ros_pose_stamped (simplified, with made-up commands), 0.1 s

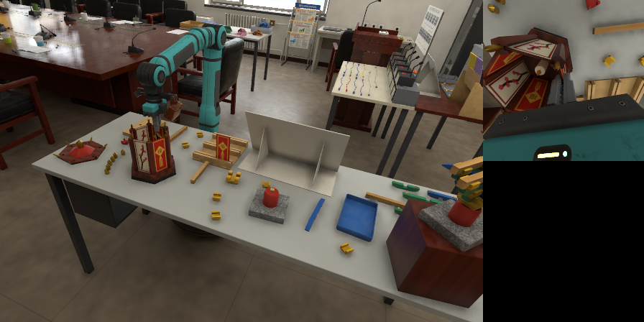R 517 -142 952, 0 1 -100, -98 20 0, 3. Camera 1557 223 1518, -83 0 -56, -5 100 7
pose: {position: {x: 0.5167, y: -0.1415, z: 0.9519}, orientation: {x: -0.631, y: 0.776, z: 0.002, w: 0.002}}
gripper: {position: 0.0033}

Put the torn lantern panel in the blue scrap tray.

pose: {position: {x: 0.5166, y: -0.1416, z: 0.9578}, orientation: {x: -0.631, y: 0.776, z: 0.002, w: 0.002}}
gripper: {position: 0.0002}
